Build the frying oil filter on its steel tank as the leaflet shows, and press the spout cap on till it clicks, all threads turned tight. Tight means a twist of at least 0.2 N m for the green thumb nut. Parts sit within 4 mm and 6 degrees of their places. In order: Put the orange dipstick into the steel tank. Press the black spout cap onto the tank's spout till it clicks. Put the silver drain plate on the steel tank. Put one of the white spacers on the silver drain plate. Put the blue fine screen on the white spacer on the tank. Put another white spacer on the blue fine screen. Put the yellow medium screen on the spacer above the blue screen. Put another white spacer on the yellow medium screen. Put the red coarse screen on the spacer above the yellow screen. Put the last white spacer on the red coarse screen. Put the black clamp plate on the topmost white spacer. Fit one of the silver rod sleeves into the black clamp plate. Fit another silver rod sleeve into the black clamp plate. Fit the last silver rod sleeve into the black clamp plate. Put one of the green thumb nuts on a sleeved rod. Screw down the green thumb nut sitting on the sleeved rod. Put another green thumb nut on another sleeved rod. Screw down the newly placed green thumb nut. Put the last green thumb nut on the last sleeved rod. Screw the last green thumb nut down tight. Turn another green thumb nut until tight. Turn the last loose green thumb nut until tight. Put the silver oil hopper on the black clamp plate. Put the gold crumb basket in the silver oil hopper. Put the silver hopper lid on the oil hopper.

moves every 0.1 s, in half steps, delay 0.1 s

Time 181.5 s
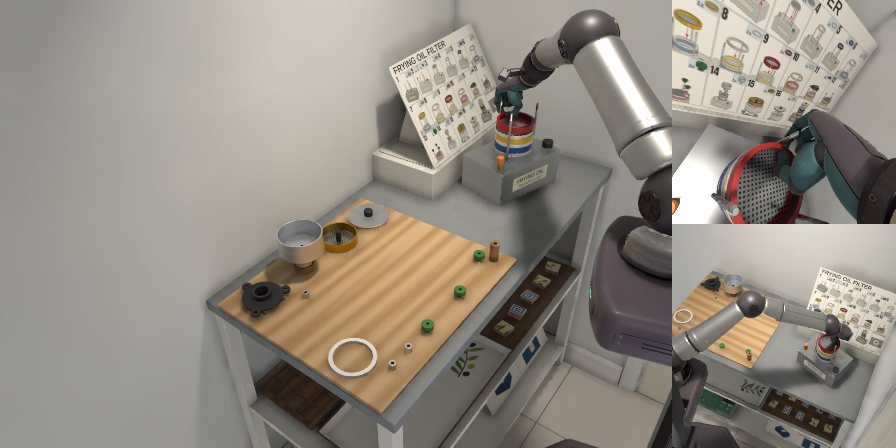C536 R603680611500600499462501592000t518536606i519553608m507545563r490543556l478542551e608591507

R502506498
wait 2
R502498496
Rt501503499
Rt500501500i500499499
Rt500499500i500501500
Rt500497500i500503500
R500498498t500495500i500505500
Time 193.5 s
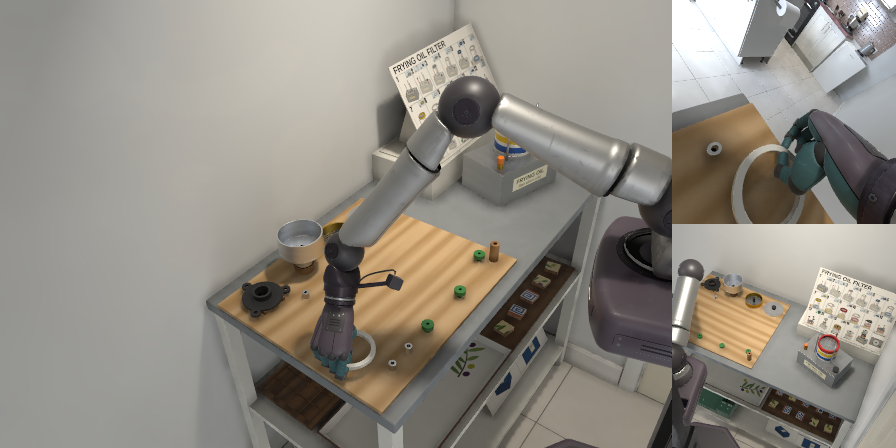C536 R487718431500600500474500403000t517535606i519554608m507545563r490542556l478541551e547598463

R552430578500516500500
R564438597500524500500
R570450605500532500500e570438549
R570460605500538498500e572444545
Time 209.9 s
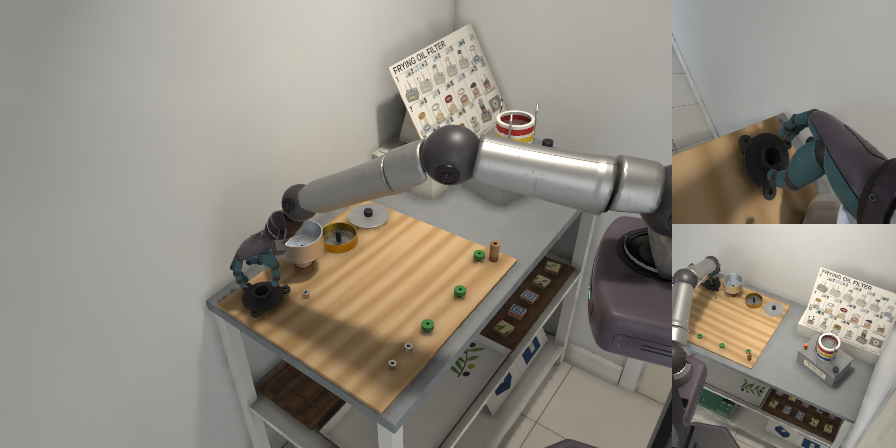C536 R439709489498600500401498514055t515511624i524582625m506582625r490541566l479539559e539616455

R504536502
R504530502
R504522500
R504514500
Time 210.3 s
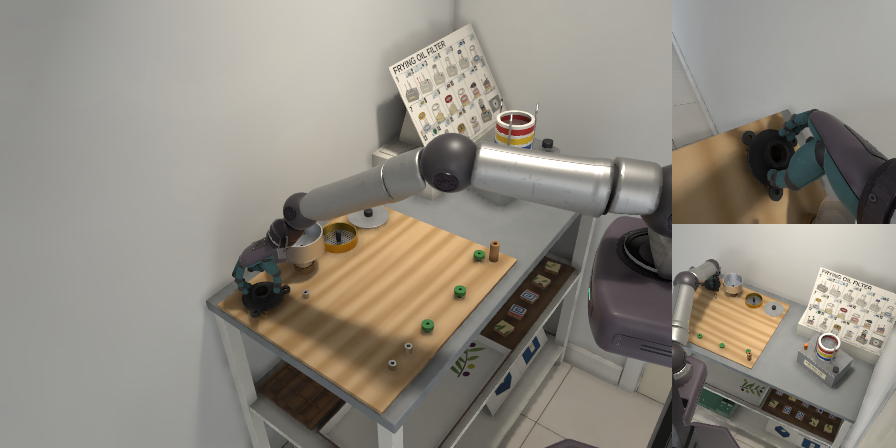C536 R440714489499600500401499514055t515511624i524582625m506582625r490541566l479539559e539620455

R502508500
hold
hold
R504498502t500505500i500495500m500495500
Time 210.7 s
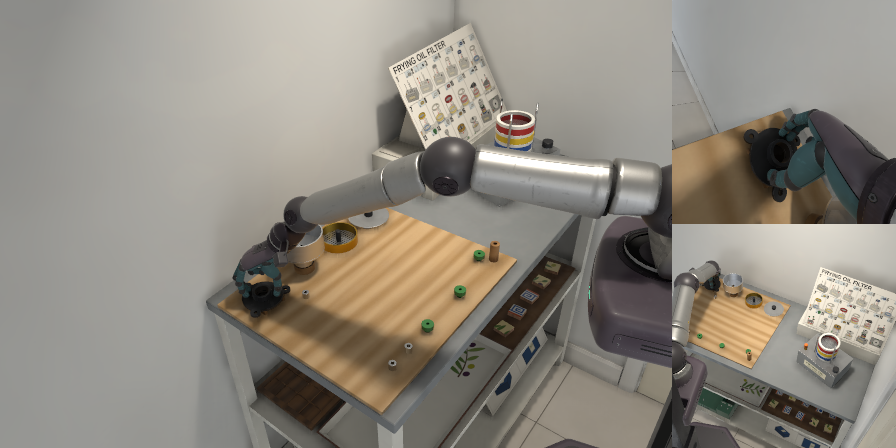C536 R439716489498600500401498514055t515511624i524582625m506582625r490541566l479539559e539622456

hold
Rt500505500i500495500m500495500
Rt500504500i500495500m500495500
Rt500504500i500495500m500495500
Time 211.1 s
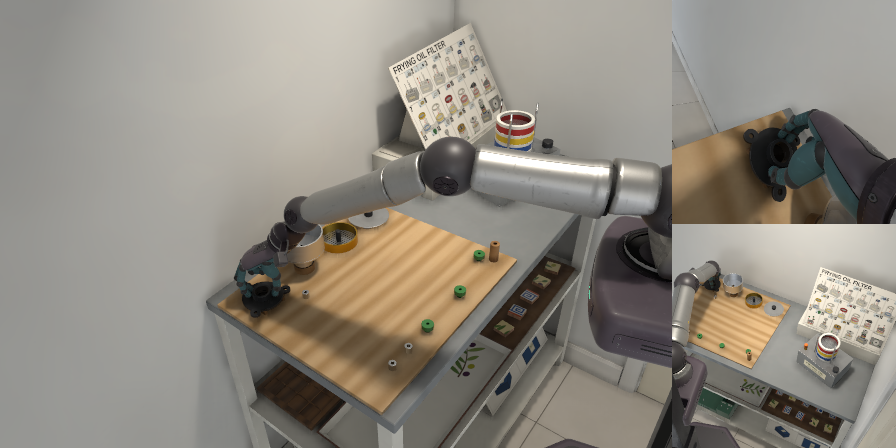C536 R440716489498600500401498514045t515516625i524577625m506577625r490541566l479539559e539622456

Rt500504500i500495500m500495500
Rt500504500i500495500m500495500
Rt500505499i499497499m500498499
Rt501517496i499493498m500494497r500500498l500500498
Rt502527493i498488497m500489496r500500497
Rt503528492i499486497m500487496r500500497l501500497
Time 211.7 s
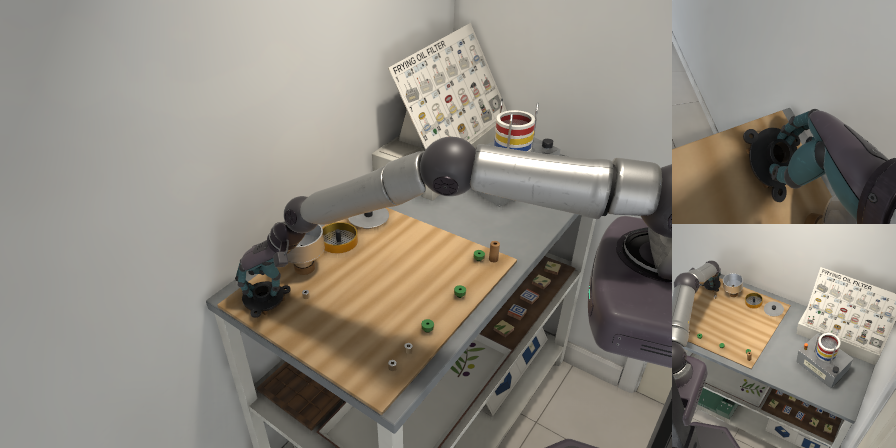C536 R440716489498600500401498514036t515521624i524572625m506572625r490541564l479539558e539622456

R502490500t503528492i498485497m499486496r500500497
R502480500r500500497l501501498
R504466500i498485496r500500497l500500498e499480488
R504460500r500500497l500500498
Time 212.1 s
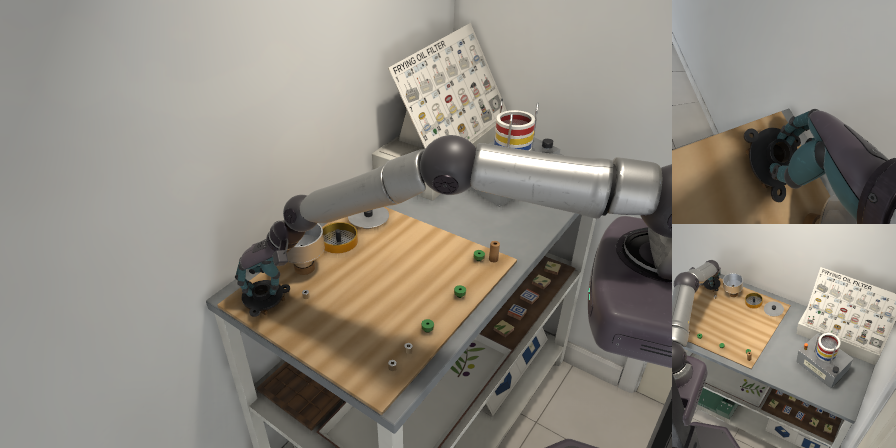C536 R439715489498600500401498514036t515521624i523572626m505572625r490540561l479540555e539621456

R502466500t501521495i499489497m501490497l500500498
Rt501523494i499488497r500501497l500501498
R502490502t502526493i499487497m500488496l500501498
Rt502529492i498485497m499487496
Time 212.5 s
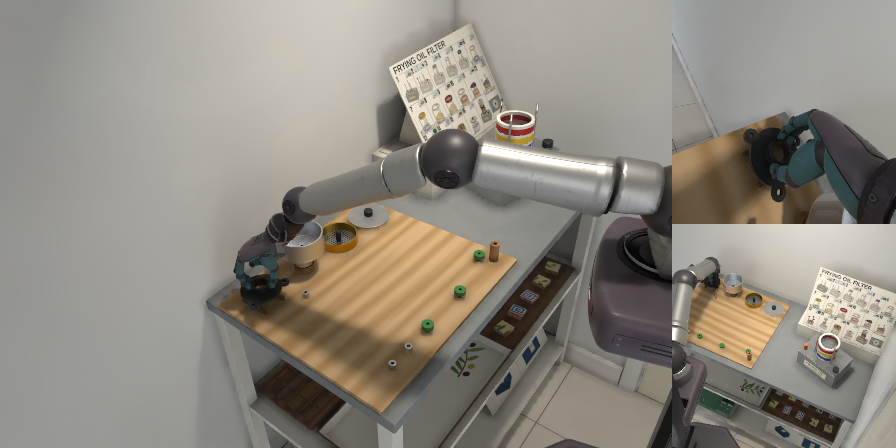C536 R440710489498600500401498514036t515520624i524572625m506572625r490541558l479540553e539618454

Rr500501499l500501499
R504498500i498485496
R504482500r500501499l500501499
R506452502
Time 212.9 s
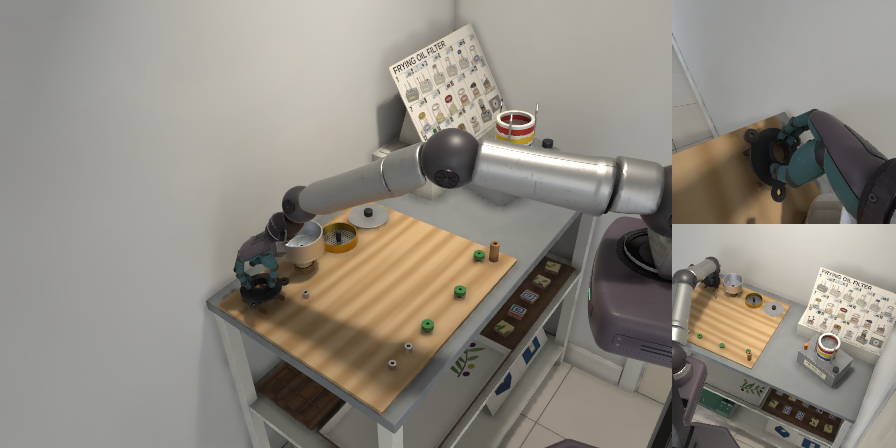C536 R440710490498600500401498514036t515521624i524572626m505572625r490542557l478541551e539617454

R512416505
R523390510
R539380517500502500500
R556382528500504500500
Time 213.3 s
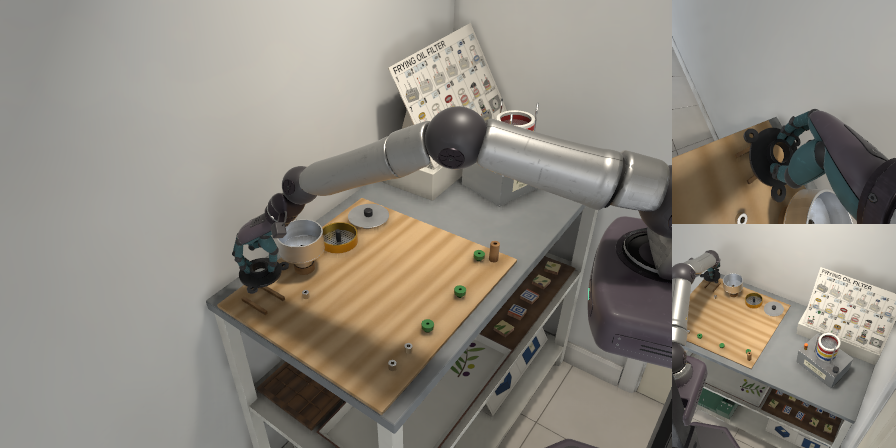C536 R441696490498600500401498514035t515521624i524572625m505572625r490542556l478542551e540608453

R577396538
R594416547500504500500
R608438554500506498500
R617458557500506498500
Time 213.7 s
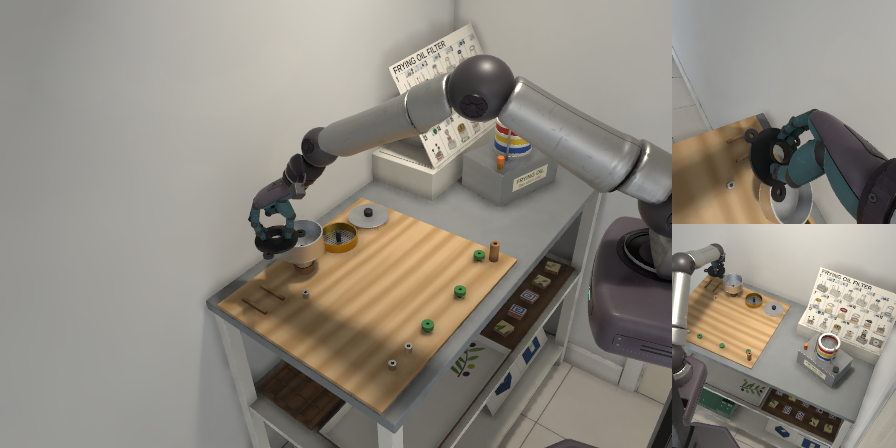C536 R457678498498600501402498517035t515521624i524571625m505572625r490542556l478542551e552584456

R621470559500506498500e567430535
R623478561498506500500e569438537
R623478561498506500500e569444537
R623480561500506500500e571450539
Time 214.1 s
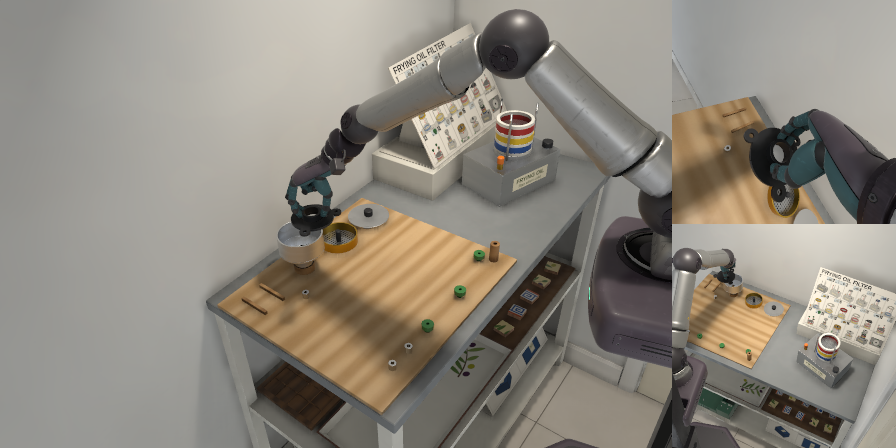C536 R475674507498600501402498520035t515521624i524571625m505572625r490542556l478542551e561574460

R621478563500506498500
R621480563500506498500
R619480565500506500500
R620480567500506500500
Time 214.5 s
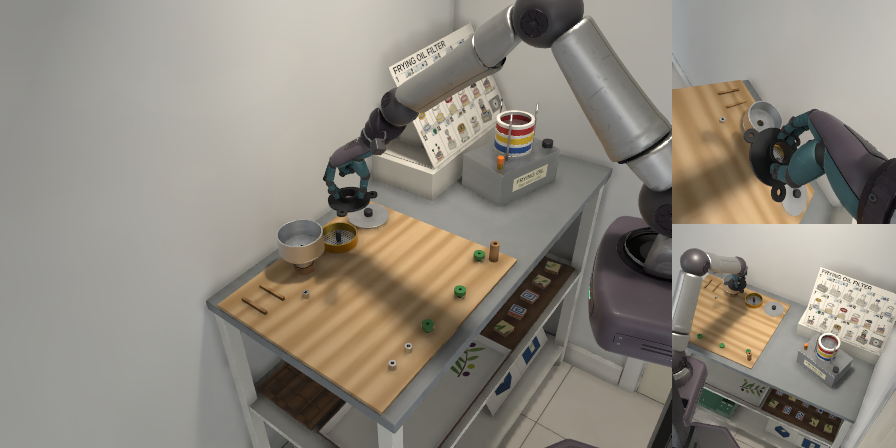C536 R498670519498600501403498525035t515521624i524571625m505572625r490542556l478542551e577564468

R618478567500506500500
R616478569500506500500
R616478569500506500500
R616480571500506498500e549488516
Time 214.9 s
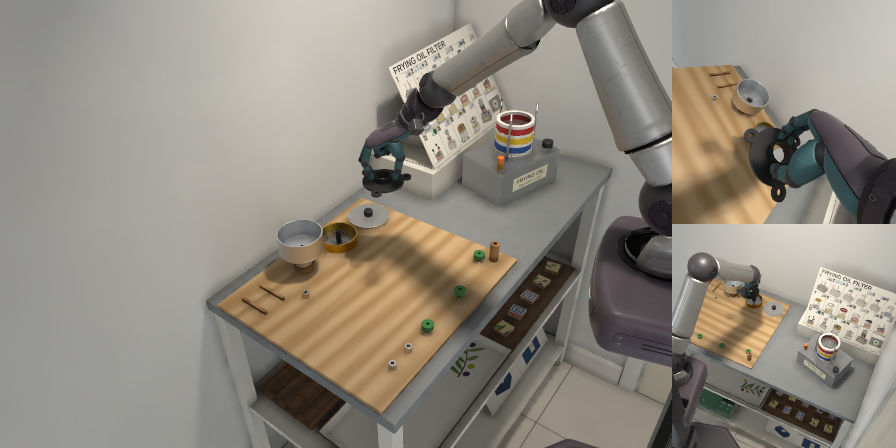C536 R516667529498600501404498528035t515521624i524571625m505572625r490542556l478542551e587561472

R614478571498506498500e543492515
R614480573498506500500e539496517
R612478576500506500500e540498521
R612478576500506500500
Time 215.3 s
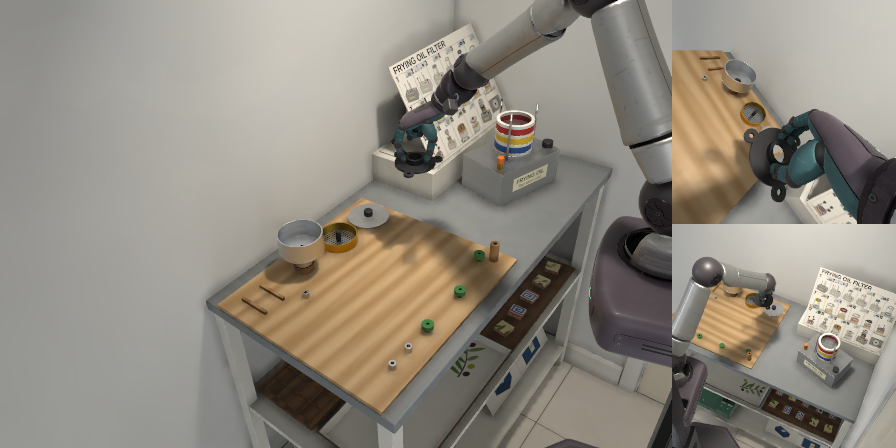C536 R535664542498600501405498531035t515521624i524571625m505572625r490542556l478542551e595559474

R610478578500506500500
R610480578500506500500
R609480580500506500500
R609480582500506500500
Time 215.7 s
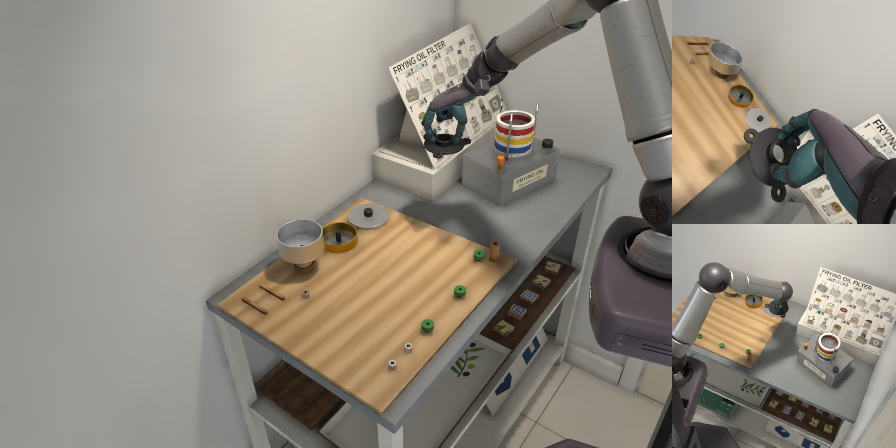C536 R556660557498600501406498535035t515521624i524571625m505572625r490542556l478542551e604560480

R607478584500506500500
R605478582500506500500
R603478582500506500500
R605480584502506498500
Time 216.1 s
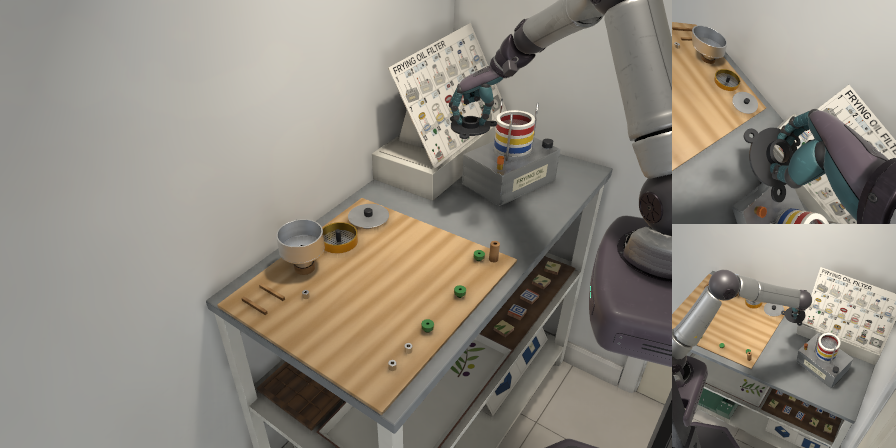C536 R574657572498600500408498538035t515521624i524571625m505572625r490542556l478542551e610564487

R605480586502506500500
R603480584500506500500e532550552
R603482584e534560556
R603486584500504500500
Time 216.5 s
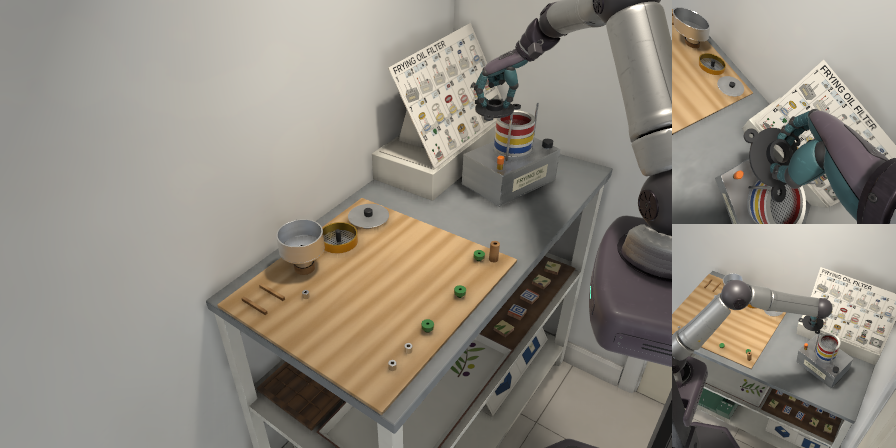C536 R592654587498600500409498541035t515521624i524571625m505572625r490542556l478542551e616572496

R594496575
R577512560
R551516538
R525512518
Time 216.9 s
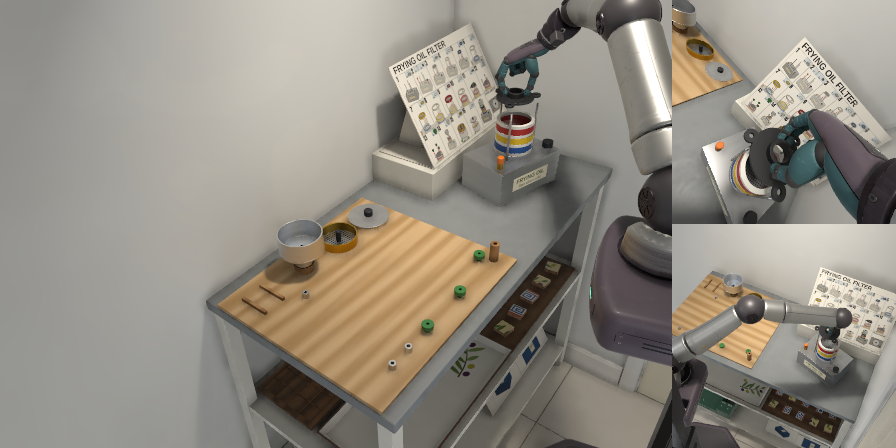C536 R606655599498600500409498542035t515521624i524571625m505572625r490542556l478542551e623584505

hold
hold
hold
hold
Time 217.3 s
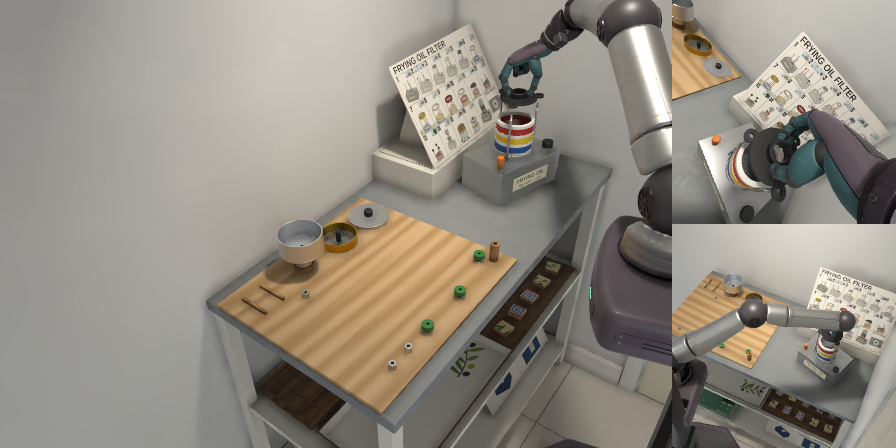C536 R607655600498600501409498542035t515521624i524571625m505572625r490542556l478542551e624586506

hold
R500498494
hold
hold
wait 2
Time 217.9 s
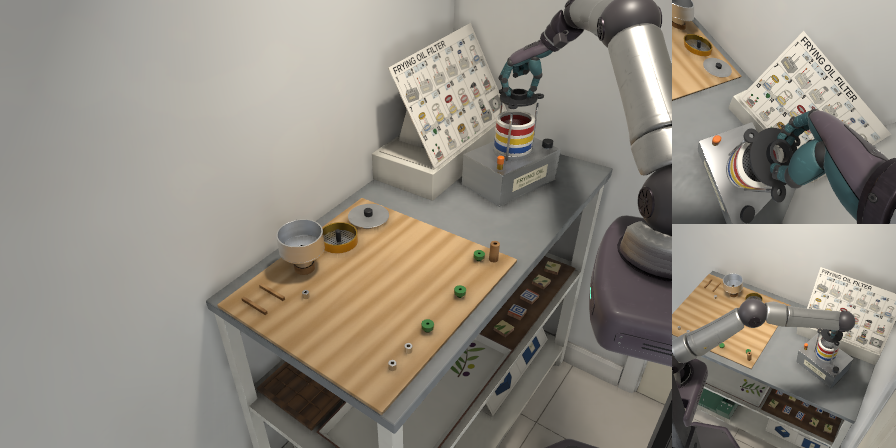C536 R607655600498600501409498542035t515521624i524571625m505572625r490542556l478542551e623585505

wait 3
R500500496
R500504496
R500510496
R500516496
R500520496
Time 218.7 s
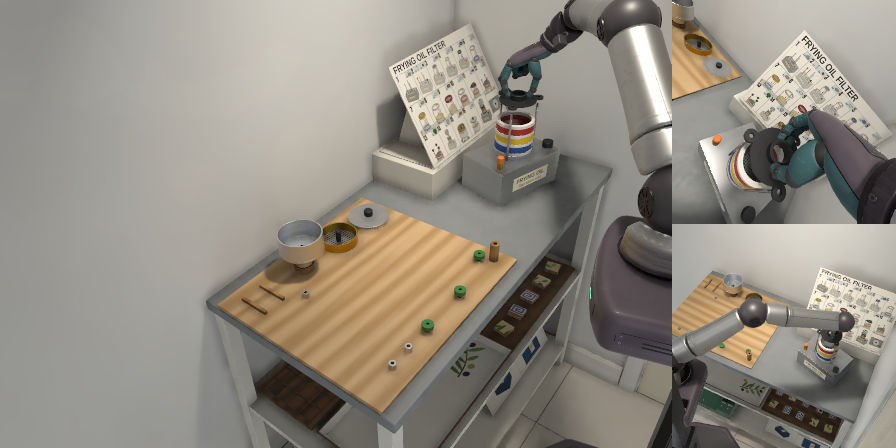C536 R607657600498600501409498542035t515521624i524571625m505572625r490542556l478542551e623585506

R502520496502500500500
R502516498
R502510498
hold
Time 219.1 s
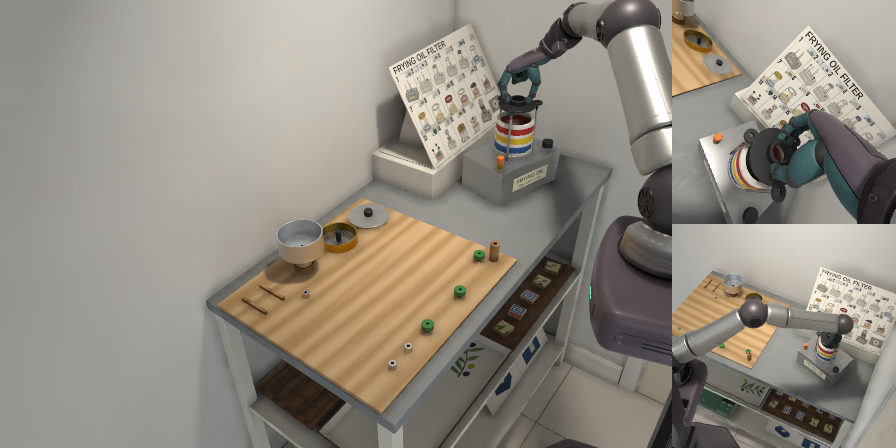C536 R607661600498600501409498542035t515521624i524571625m505572625r490542556l478542551e623586506

hold
hold
R502508496
R500518496
R500524496
